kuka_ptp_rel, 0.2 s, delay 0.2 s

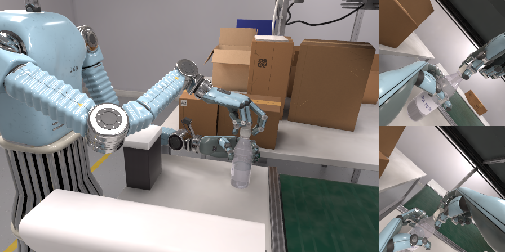R joints 64 14 -48 87 2 -86 62, 649 68 196, 17 -5 -98, 99 -2 17, 40, tips 16 61 127, 25 117 128, 6 118 128, -9 62 70, -21 61 60. L joints 17 6 -10 81 13 -1 85, 654 68 110, 48 -88 0, -88 -48 0, 62, tips 16 -43 128, 25 -122 128, 6 -122 128, -11 -123 122, -27 -121 107. Torso joints 393. Camera 658 -730 542, -20 90 -40, 97 23 2

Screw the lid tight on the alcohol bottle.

R: PTP_REL {A1 -0.28, A2 6.61, A3 0.63, A4 -1.13, A5 16.37, A6 14.54, A7 -15.77}
R: GRIP(40.8)
R: SET_little({little_x 0.3, little_y 0.0, little_z 1.8})
L: PTP_REL {A1 0.01, A2 0.03, A3 -0.01, A4 -0.05, A5 0.02, A6 0.05, A7 0.02}
L: GRIP(47.4)
